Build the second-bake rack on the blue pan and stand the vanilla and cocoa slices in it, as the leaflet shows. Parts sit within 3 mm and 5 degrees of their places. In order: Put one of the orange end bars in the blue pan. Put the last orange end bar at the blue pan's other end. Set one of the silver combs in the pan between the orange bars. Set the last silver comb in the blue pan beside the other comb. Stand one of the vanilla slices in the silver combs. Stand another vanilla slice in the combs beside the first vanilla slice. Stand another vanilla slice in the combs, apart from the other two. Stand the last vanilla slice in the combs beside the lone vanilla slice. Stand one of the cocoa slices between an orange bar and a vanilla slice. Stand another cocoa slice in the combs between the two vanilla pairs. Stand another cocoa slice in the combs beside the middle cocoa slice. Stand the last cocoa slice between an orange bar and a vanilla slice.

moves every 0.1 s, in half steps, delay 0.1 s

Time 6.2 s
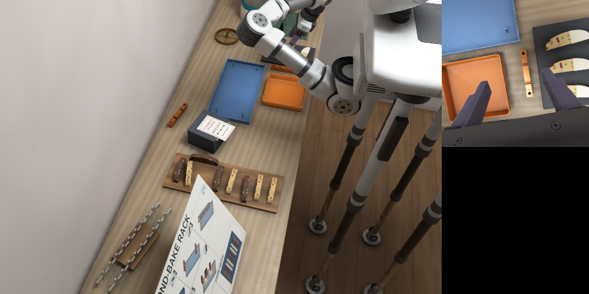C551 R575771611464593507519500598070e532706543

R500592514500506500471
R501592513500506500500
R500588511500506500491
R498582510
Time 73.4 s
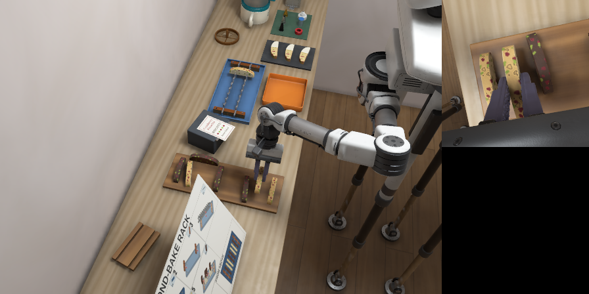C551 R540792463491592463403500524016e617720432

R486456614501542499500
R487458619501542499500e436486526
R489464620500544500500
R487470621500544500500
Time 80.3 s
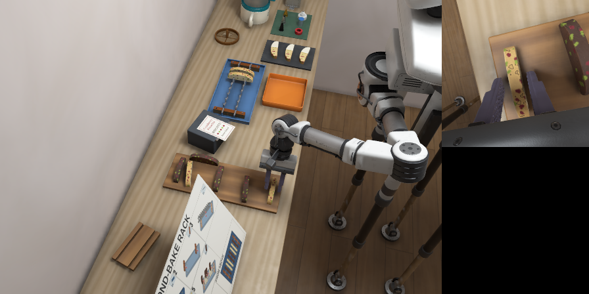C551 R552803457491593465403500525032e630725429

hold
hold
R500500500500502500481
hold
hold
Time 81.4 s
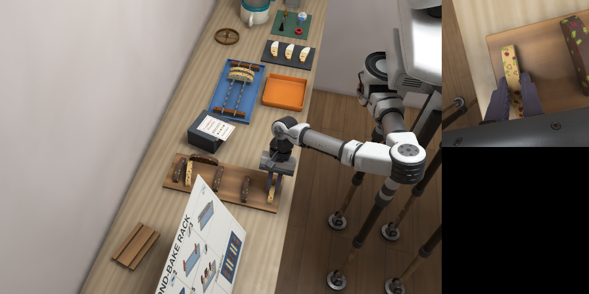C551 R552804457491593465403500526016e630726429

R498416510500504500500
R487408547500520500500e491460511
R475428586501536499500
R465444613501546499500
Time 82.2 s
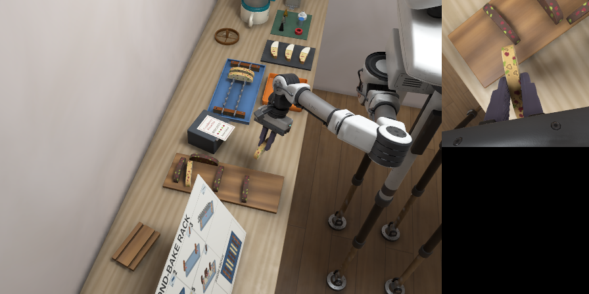C551 R543780488477593472423500564016e616715434

R465486630500550500500
R463492631501550499500
R463498634503552500500
R465504633501552501500
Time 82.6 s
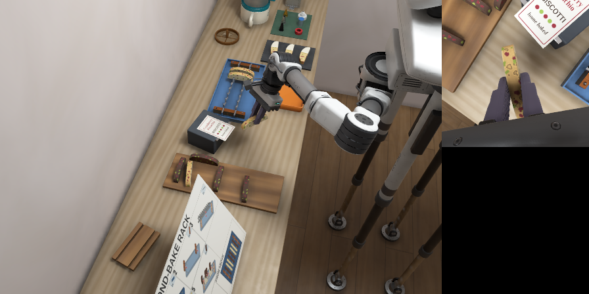C551 R535777514469593482450501587016e595713443

R467510633501550501500
R466516631501550501500
R466524631503550500500
R467532630501552499500
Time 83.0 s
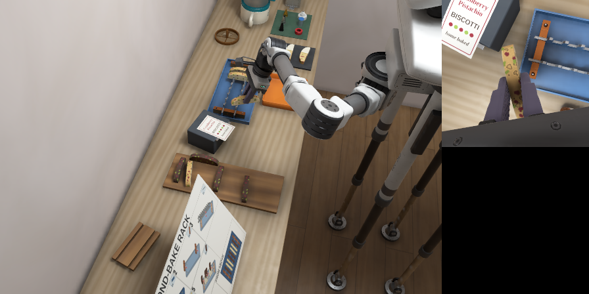C551 R528779541464593494484500599016e576714456

R469538626500550500500
R472544617501546501500
R476546599501540501500
R485532559501524501500
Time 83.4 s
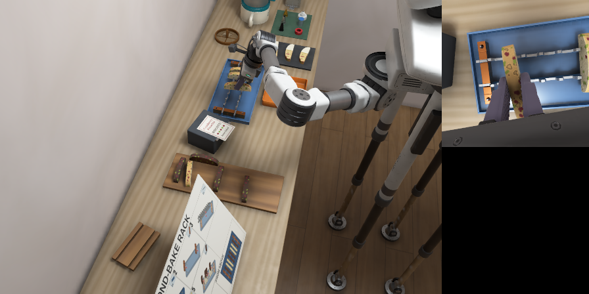C551 R522787566465593506517500599016e560720472

hold
R497500500
hold
hold
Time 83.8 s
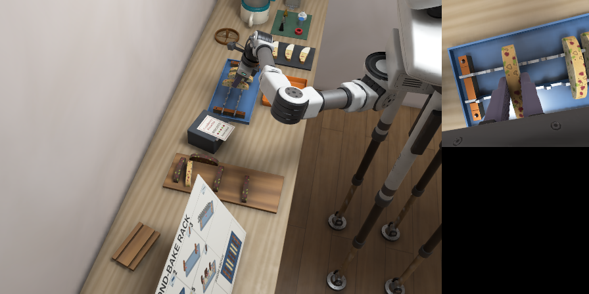C551 R521790571465593509524500597016e557723477

hold
R501516499
R503530500500502500500
R503538500
R501532501
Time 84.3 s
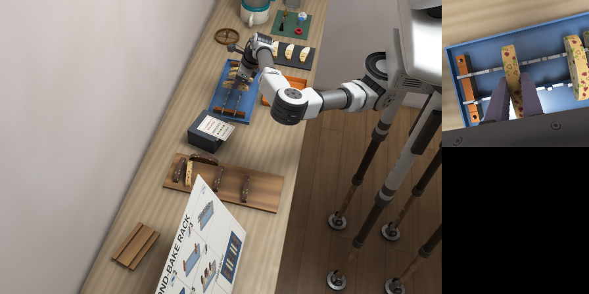C551 R521793571465593509524500597016e556725477

R501532501
R500528500500500500506
R500518500
R500506500
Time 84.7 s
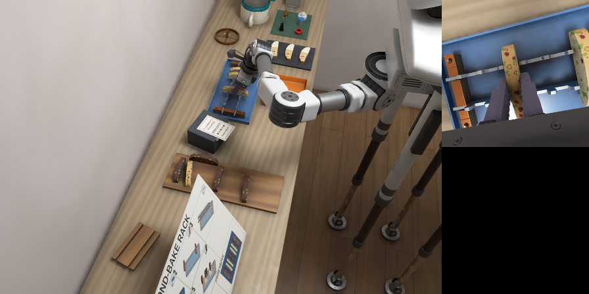C551 R521800571465593509525500597016e555728478

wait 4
R500500500
hold
hold
R499464499
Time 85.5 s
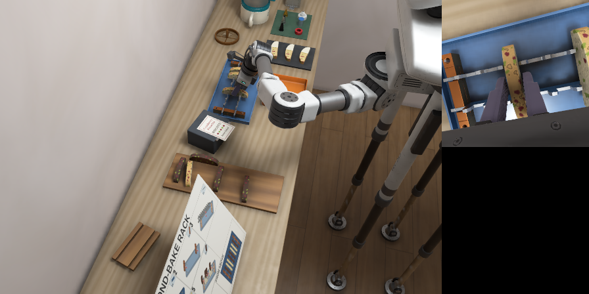C551 R521801571465593509525500597022e555728478

R494430489500494500500
R479420453500474500500
R464440415500454500503
R452454391500442500500
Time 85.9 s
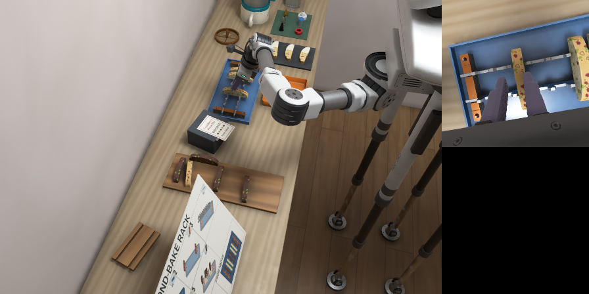C551 R520790567464593507518500598022e558723475

R449458382499438501500
R449466379499436501500
R449474379499436501500
R449484379499438501500
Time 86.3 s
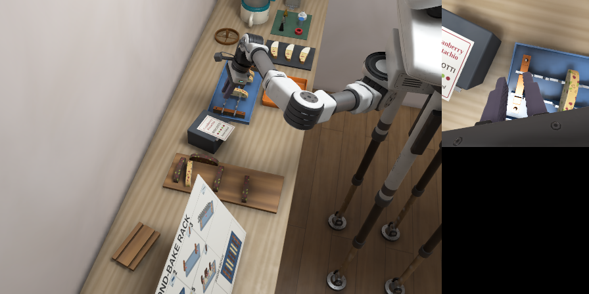C551 R510781544464593491476500597022e566717466

R450492378497438503500e522498473
R450498378497438503500
R450504378499436501500
R450510378499436501500
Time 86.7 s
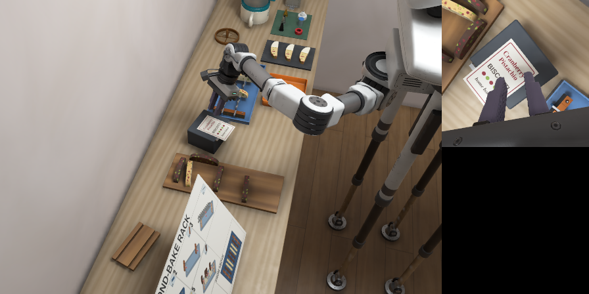C551 R500779519470592476437500578025e570716460

R453516378497438500500
R455526382497438500500
R456534386496438501500
R456542389496438501500
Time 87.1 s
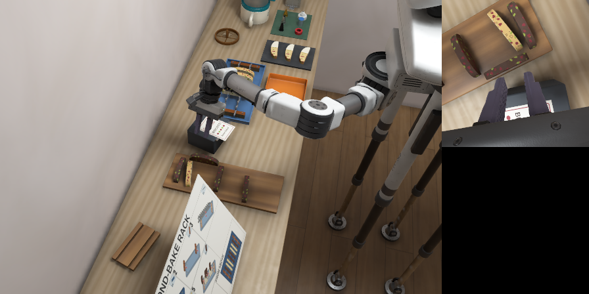C551 R491782494484592465410501543025e570719459

R459548398499444501500
R470560429499460501500
R483566463499480501500
R493546490499494501500
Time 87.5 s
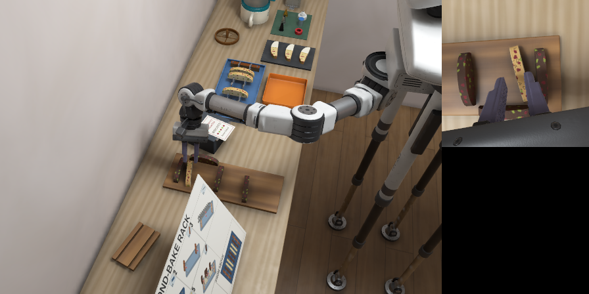C551 R483792474499592460400501506025e566726461

hold
hold
R501500501
hold
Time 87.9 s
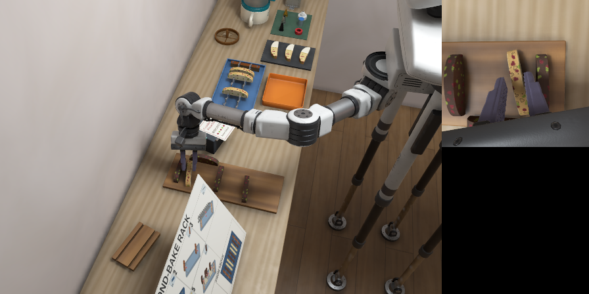C551 R482798472499591460400500503025e565730462

R500508503
R500520503
R500530503500502500500
R501532501
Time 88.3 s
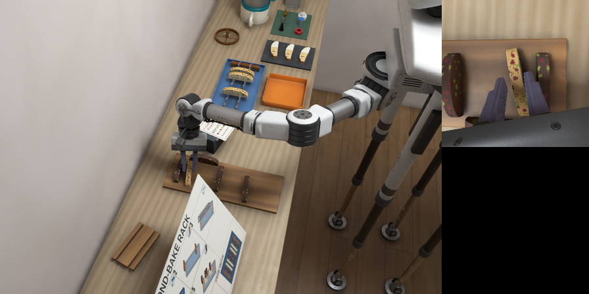C551 R482800473499591460400500503025e565730462

R501524501
R500512500
hold
R500500500
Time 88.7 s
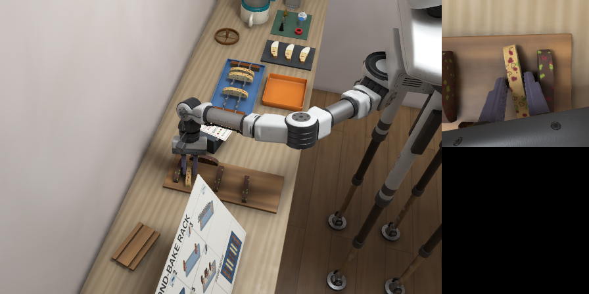C551 R482804473499591459400500504025e565733461

R501500501500500500488
R500500500
hold
hold
hold
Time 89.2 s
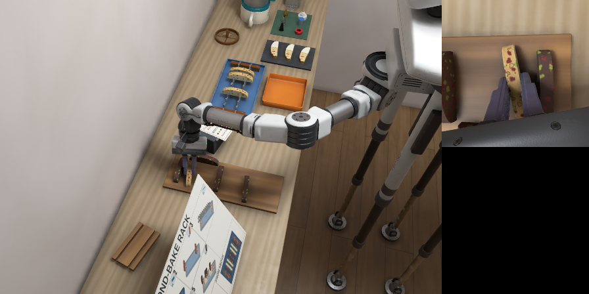C551 R482804473499591459400500504016e565733462

hold
R501458501
R503418506500504500500
R514402531499520501500
R525416560500540500500
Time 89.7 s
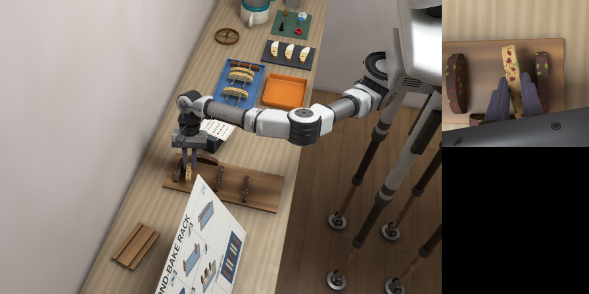C551 R483794474497591459400500506016e565729461

R533426582500552500500
R536430588500556500500
R537440595500558500500
R537450598500558497500e516474496
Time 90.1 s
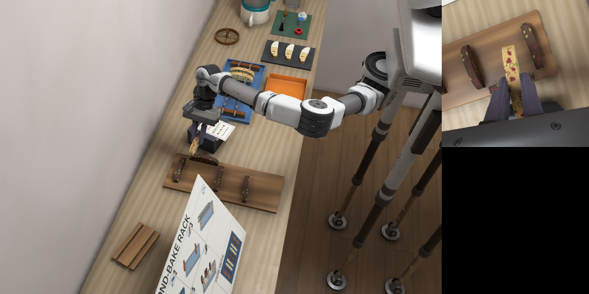C551 R489779490482591462409499541016e571717459

R541462602500558497500e509488497
R544474605501558499500e500512494
R545486609500558500500e492522497
R545496612500558500500
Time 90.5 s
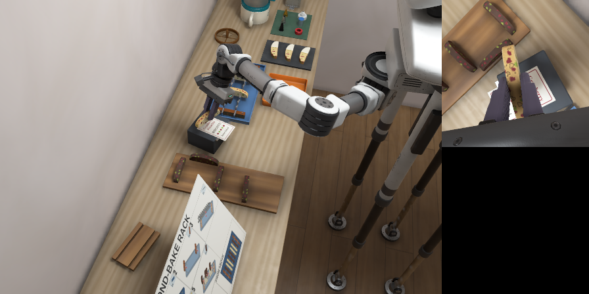C551 R498772511470591473433500574016e573714458

R544508614500558500500
R547518611501558499500
R545530609501558499500
R546538607501558499500
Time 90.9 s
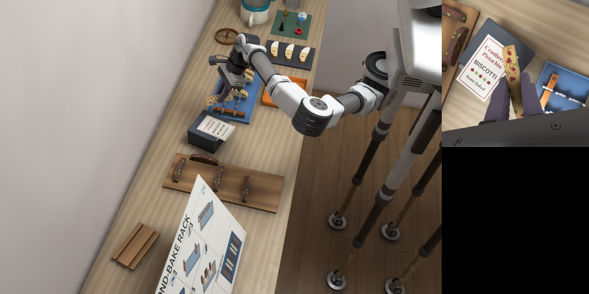C551 R507774534461591487468500595016e570717461

R546550604500558500500
R544558599500558500500
R539564591500554500500
R533562577501544499500
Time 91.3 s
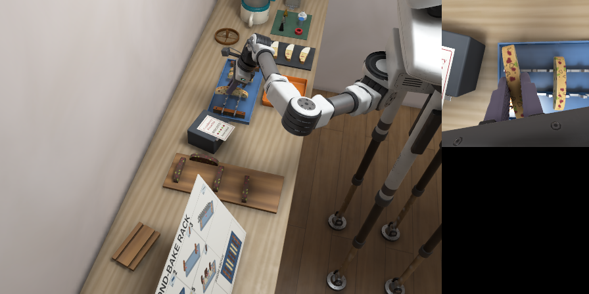C551 R515784555459591503508501600016e564723466

R522540545501526499500
R508516517
R500502500500502500500
hold
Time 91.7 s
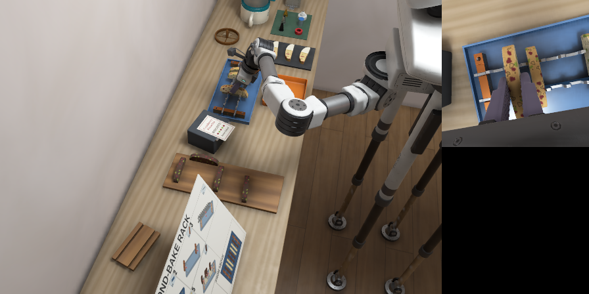C551 R519791563460591509524500597016e560728470

hold
R500514500
R500528497
R501534499
R500532500
